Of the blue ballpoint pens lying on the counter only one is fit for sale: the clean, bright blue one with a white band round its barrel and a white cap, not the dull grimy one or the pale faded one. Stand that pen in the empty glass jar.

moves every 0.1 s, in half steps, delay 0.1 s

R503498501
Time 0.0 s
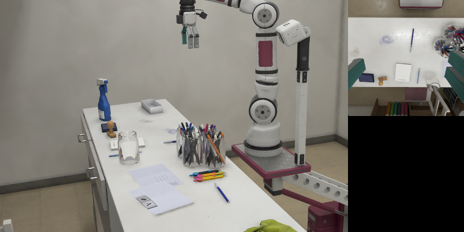C518 R510578750499600500527500404120e589547726

R499502485500502500500
R495508462500506500500
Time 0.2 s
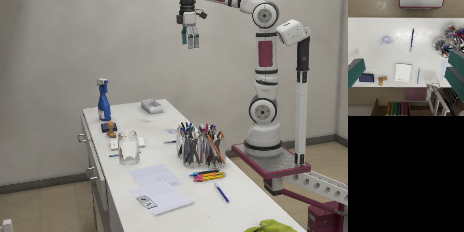C518 R510579749499600500527500404120e589547726

R491514435500512500500
R490520414500518500485
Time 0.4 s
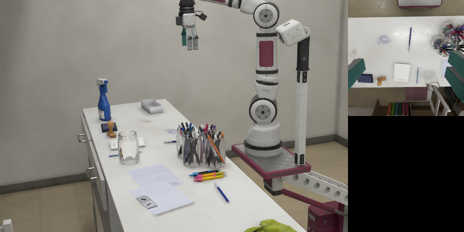C518 R509581743499600500522500403120e590547725

R492526400500520500500
R494530399501522502479
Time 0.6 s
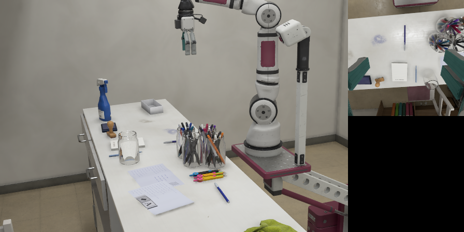C518 R508584732500600500515500401105e592547724

R498530399499524503500
R501530400498524501480
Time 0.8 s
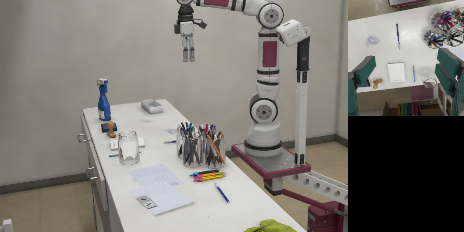C518 R507588720499600500506501400090e593547724

R503532401498524501500
R506534402498524501481
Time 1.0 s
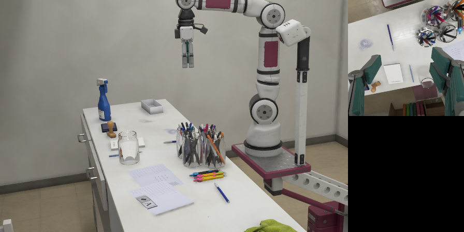C518 R507591710499600500496500400075e593547723

R508534401498526501500
R510536400498528501481
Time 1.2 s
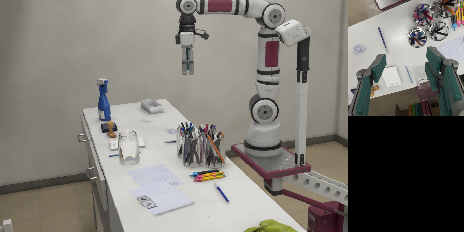C518 R508595699499600500487500401060e592547723

R511538404498528501500
R514538405498528501481
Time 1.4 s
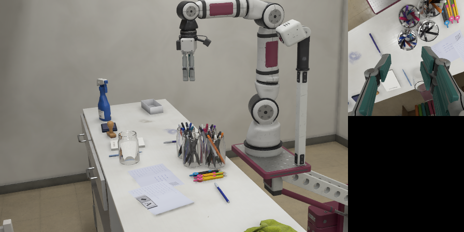C518 R509600688499600501476500403045e590547722

R516538404498528501500
R517540405498528501500
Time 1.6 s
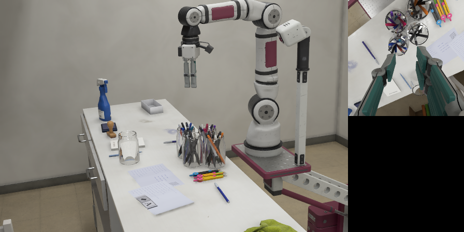C518 R511604677500600501466500406030e587547721

R519542405498530501500
R519542405498530501500
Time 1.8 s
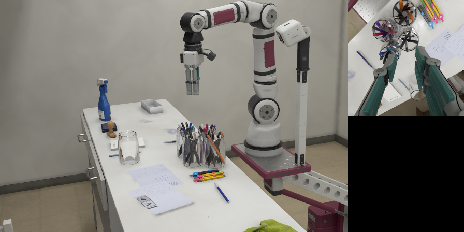C518 R513609667500600501455501410030e583547720

R519542406498530501500
R522544407498530501500
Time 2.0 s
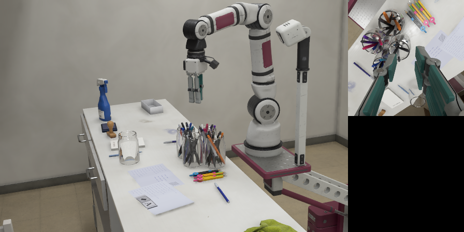C518 R515614656500600501446501416030e577548718

R523546409498532501500
R523546409498532501500
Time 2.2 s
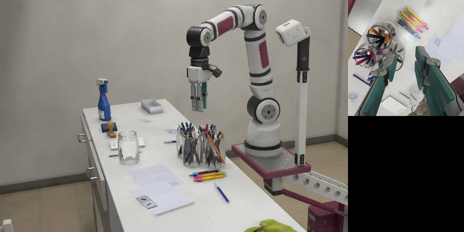C518 R518621644500600501434501425030e570549715

R523548409498532501500
R524550411498532501500
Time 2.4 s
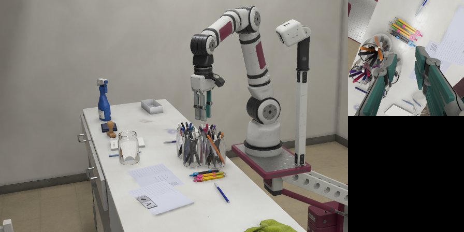C518 R521627634500600501425501434030e564551711

R524552411498532501500
R525554413498532501500e451530444
